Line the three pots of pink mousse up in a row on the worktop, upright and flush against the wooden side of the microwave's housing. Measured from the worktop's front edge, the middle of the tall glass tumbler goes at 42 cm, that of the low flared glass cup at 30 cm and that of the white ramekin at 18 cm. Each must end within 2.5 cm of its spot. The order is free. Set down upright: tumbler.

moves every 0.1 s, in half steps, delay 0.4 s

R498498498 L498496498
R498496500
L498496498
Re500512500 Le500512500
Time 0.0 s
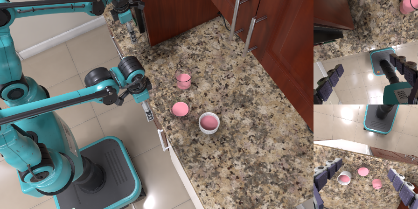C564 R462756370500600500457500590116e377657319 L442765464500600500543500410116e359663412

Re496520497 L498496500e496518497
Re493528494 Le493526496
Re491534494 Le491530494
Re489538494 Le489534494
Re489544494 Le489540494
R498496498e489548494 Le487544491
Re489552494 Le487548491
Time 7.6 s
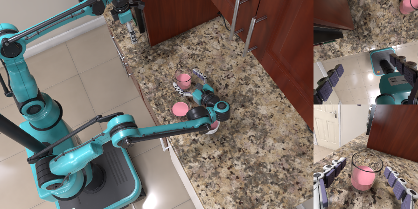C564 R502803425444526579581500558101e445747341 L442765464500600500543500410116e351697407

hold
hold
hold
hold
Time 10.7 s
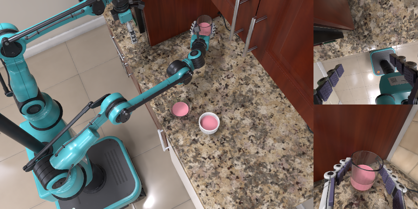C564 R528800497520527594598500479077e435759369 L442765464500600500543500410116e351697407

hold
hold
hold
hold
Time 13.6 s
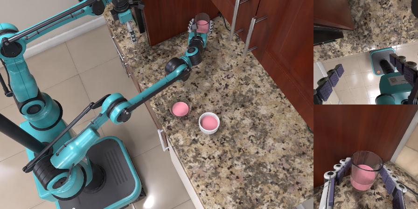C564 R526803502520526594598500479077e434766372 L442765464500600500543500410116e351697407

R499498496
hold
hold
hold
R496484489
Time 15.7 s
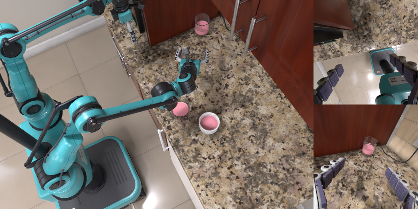C564 R511790445515546587599499484106e420716343 L442765464500600500543500410116e351697407

R455516328473492505500
R456516334474494505500
R459516341479494504500
R463514360483496503500
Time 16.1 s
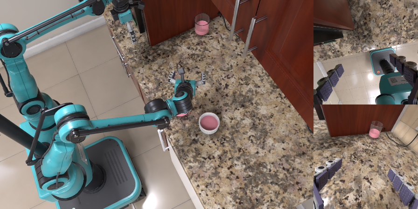C564 R504793418510558581599499488116e412707332 L442765464500600500543500410116e351697407

R469510381487496502500
R475508411489496502500
R483504435
R491502462
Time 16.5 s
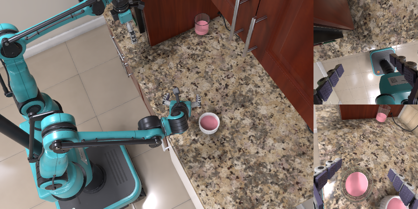C564 R498796392507567574600499491116e406702323 L442765464500600500543500410116e351697407

R496500481
hold
hold
hold
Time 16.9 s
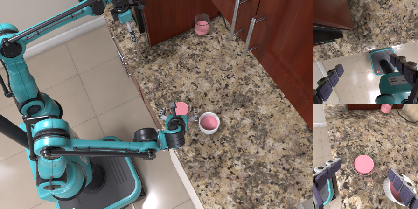C564 R495797381506570571600500492116e403701320 L442765464500600500543500410116e351697407

hold
hold
R498496502
R498498502
hold
R498498502
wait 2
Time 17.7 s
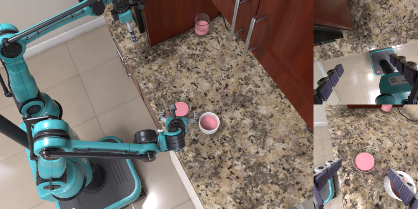C564 R495798380505571570600500493116e403701320 L442765464500600500543500410116e351697407

R498506508
R498516518
R500530533
R501540543
R501544545
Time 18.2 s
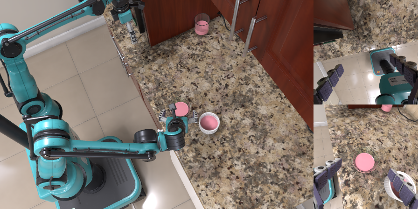C564 R495798380505571570600500493116e403701320 L442765464500600500543500410116e351697407

R501540543
R501532533
R499522524
R499512514
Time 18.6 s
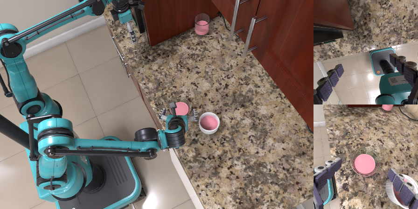C564 R495803385505571571600500493116e408703323 L442765464500600500543500410116e351697407

hold
hold
R498498500500500500465
hold
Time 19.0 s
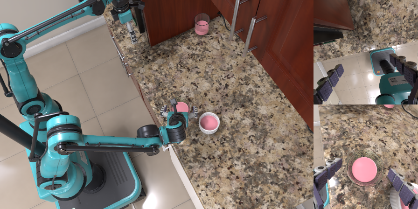C564 R495809391505571571600500493116e411705325 L442765464500600500543500410116e351697407

hold
hold
hold
hold
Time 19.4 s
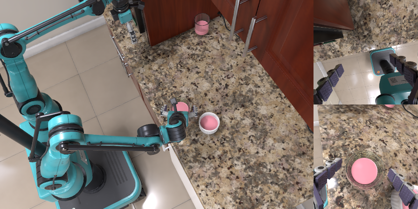C564 R495809391505571570600500493113e411705325 L442765464500600500543500410116e351697407

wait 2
R498482500
R499466506
R501446527
R503438554
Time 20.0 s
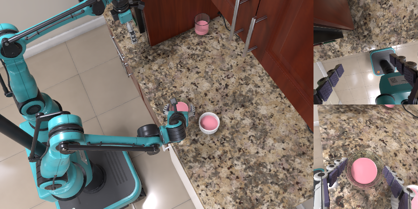C564 R495809391505571571600500493094e411705325 L442765464500600500543500410116e351697407

R508448589
R515464619
R517482638
R519492647
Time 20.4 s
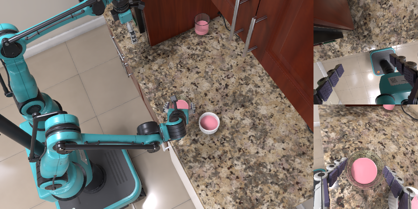C564 R496804393505571570600500493094e409704325 L442765464500600500543500410116e351697407

R519498649
R519502649
R517504648500498498500
R516504650
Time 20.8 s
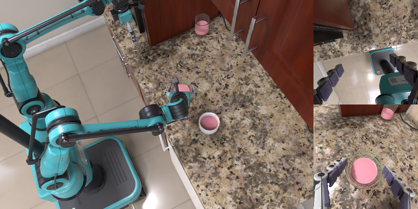C564 R499799414505571570600500493094e410706332 L442765464500600500543500410116e351697407

R518504651
R516504650
R516504650502500500500
R513506648
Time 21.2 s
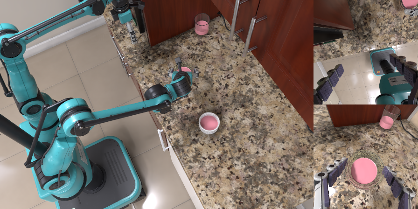C564 R502800438504571570600500494094e416714343 L442765464500600500543500410116e351697407

R507512644
R499516635502500498500
R489520616
R481522596
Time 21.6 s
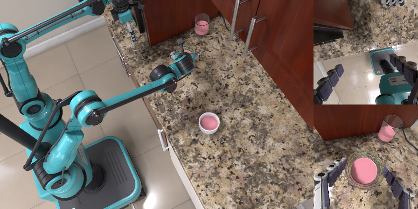C564 R505802463504572570600500494094e422725355 L442765464500600500543500410116e351697407

R478520569
R482516547
R487508524
R494502509
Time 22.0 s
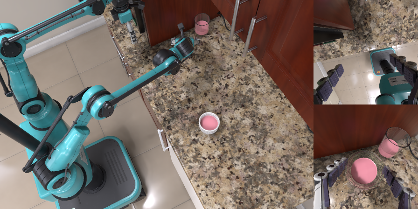C564 R504805483504572570600500495094e425738366 L442765464500600500543500410116e351697407

hold
hold
hold
hold
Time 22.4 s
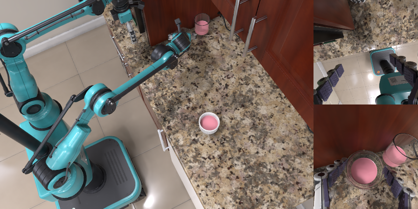C564 R502808489504571570600500494094e424742370 L442765464500600500543500410116e351697407

hold
R501494496
R501494494
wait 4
R498496500
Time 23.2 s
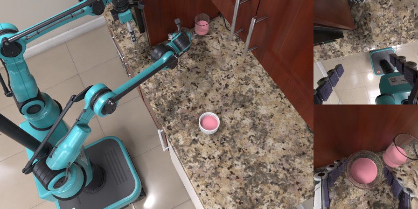C564 R502808489504571570600500494094e425742370 L442765464500600500543500410116e351697407

R496498501
R495500503
R495500505
R495498505
R495496505
R495496503
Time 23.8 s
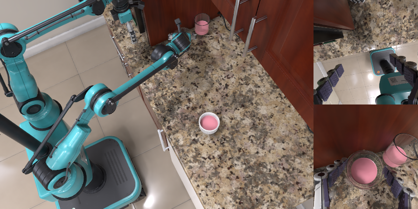C564 R501808489504571570600500494094e424742370 L442765464500600500543500410116e351697407

R493496505
R498496498
hold
hold
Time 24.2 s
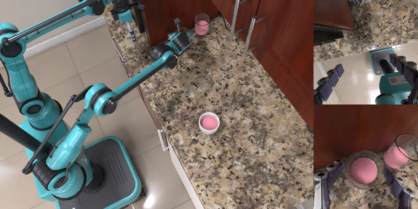C564 R501808490504571570600500494094e424743371 L442765464500600500543500410116e351697407

hold
hold
hold
R496498497
R498502498500500500511
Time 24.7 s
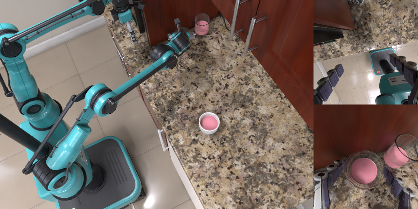C564 R501808490504571570600500494094e424743370 L442765464500600500543500410116e351697407

R498502498
R498500498
hold
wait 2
R499486485
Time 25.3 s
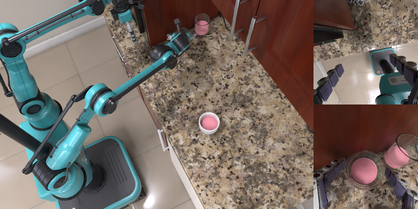C564 R501809490504571570600500494105e424743371 L442765464500600500543500410116e351697407

R497474473
R498456451
R500444429
R507442395
R514446368502500500500
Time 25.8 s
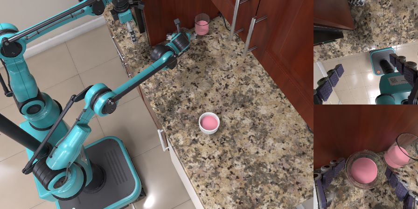C564 R501809490504571570600500494105e424743370 L442765464500600500543500410116e351697407

R521460345
R528474332504500501500
R533486325
R536494324504500501505
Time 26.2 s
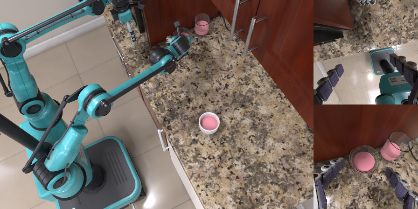C564 R501801478505571570600500494105e422733364 L442765464500600500543500410116e351697407

R538498324
R538500324504500501511
R538500324
R538500324504500499500
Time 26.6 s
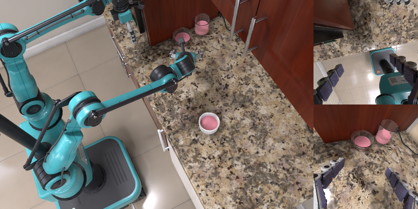C564 R507797449505569572600500494105e420718348 L442765464500600500543500410116e351697407

R538500324
R538500324504500501500
R538500324504500501500
R538500324
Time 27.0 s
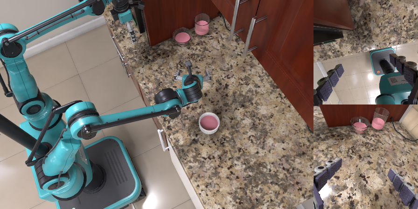C564 R513797421505568574600500494116e420714336 L442765464500600500543500410116e351697407

R537500330502502500500
R533500337502502500500
R529500355
R525500377502500500500
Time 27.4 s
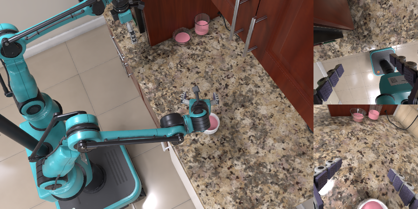C564 R518798397505566575600500493116e422713328 L442765464500600500543500410116e351697407

R519498408
R513498435
R508498463
hold
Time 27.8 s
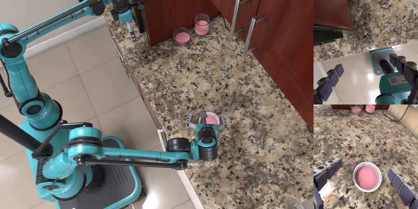C564 R524798369506565576600500492116e425714317 L442765464500600500543500410116e351697407

hold
R498496498
hold
hold
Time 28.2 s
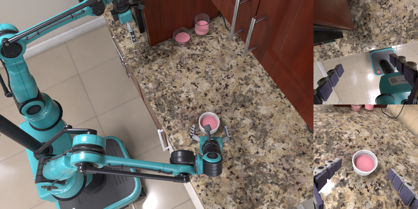C564 R526799361505564576600500493116e426715313 L442765464500600500543500410116e351697407

hold
hold
R495496503
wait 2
R498498502
R498498502
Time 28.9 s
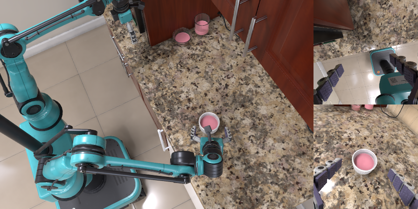C564 R526799361505565576600500493116e426715313 L442765464500600500543500410116e351697407

hold
hold
R498506510
R500516520
R501534535
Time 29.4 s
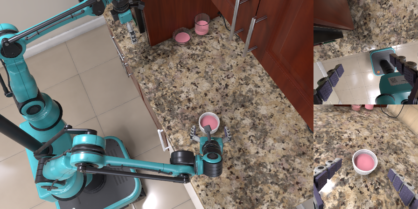C564 R526799361505565576600500493116e426715313 L442765464500600500543500410116e351697407

R501544545500500498495
R500548549
R499544547
R499534536
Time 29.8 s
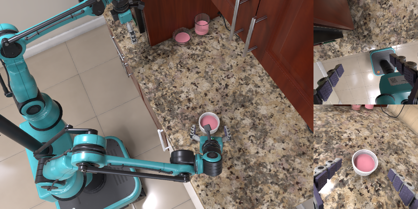C564 R526801364505564576600500493116e428716314 L442765464500600500543500410116e351697407

R499524526
R499512514
hold
hold
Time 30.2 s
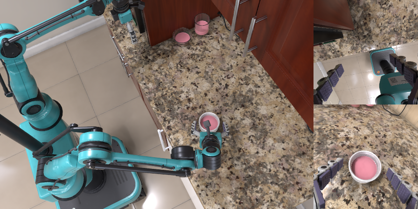C564 R527809371506564576600500493111e431719317 L442765464500600500543500410116e351697407

R498498502500500500464
hold
hold
hold
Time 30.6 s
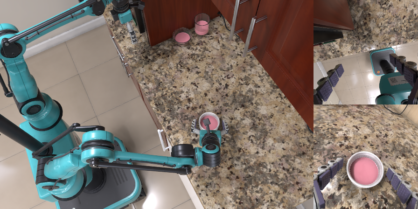C564 R527811373506564576600500493111e432720318 L442765464500600500543500410116e351697407

hold
hold
hold
hold
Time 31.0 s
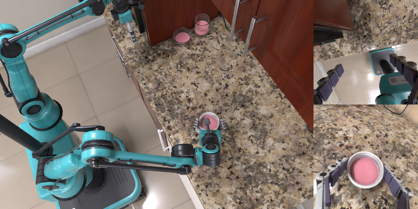C564 R527811373506564576600500493089e432720318 L442765464500600500543500410116e351697407

R498482500
R495466503
R488448520
R475440542
R459444573500498500500
R447458599
R437476618500496500500
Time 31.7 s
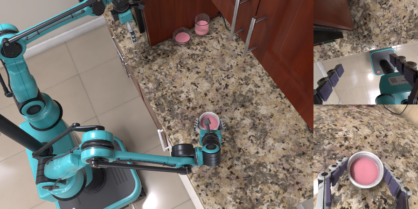C564 R527809373506564576600500493088e430719318 L443765464500600500543500410116e351697407

R434490625500496500500
R431496627502494500500
R431500627502494500500
R431500627502494500500
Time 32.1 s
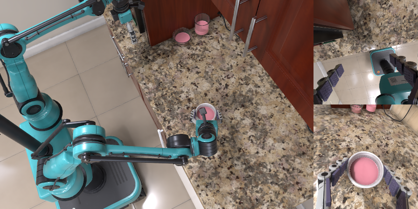C564 R521801385505565576600500493088e424714323 L442765464500600500543500410116e351697407

R431500627500494500500
R431500627500494500500
R431502627500494500500
R431502627502494500500
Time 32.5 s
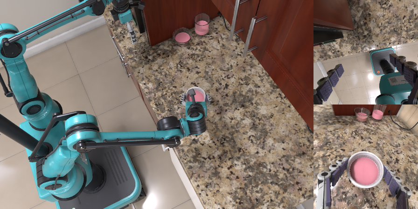C564 R510801405503565576600500496088e420712331 L442765464500600500543500410116e351697407

R431502627502494500500
R431500627500494498500
R431500627500494498500
R431502627
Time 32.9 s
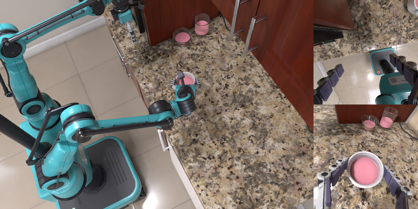C564 R500802426500565576600500499088e417712338 L442765464500600500543500410116e351697407

R434506625502496500500
R437510620502496500500
R440514612
R448518598
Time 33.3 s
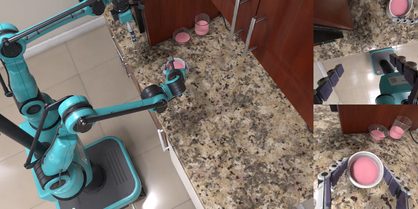C564 R491803444499565576600500502088e415713344 L442765464500600500543500410116e351697407

R457520579
R470516559
R478512540
R485506522
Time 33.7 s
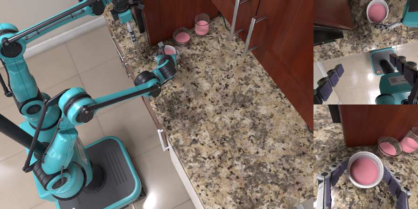C564 R481805464497565576600500504088e413717353 L442765464500600500543500410116e351697407

hold
hold
hold
hold
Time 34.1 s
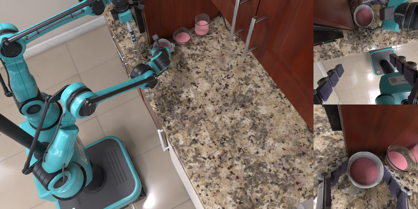C564 R474809476496564576600500505088e413721360 L442765464500600500543500410116e351697407

hold
R501494496
R501494494
hold
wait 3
